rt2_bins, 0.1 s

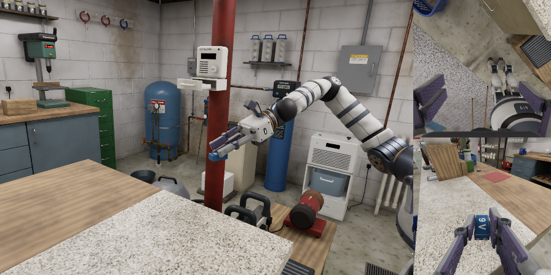R 589 -193 216, 87 25 -42, 26 -97 -3, 25. L 365 220 225, -12 0 -99, 0 -100 0, 120. Camera 756 445 432, -19 -94 -27, -98 18 4

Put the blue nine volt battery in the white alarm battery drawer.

0 125 120 141 128 130 115 219 128 128 128 128 128 128 0
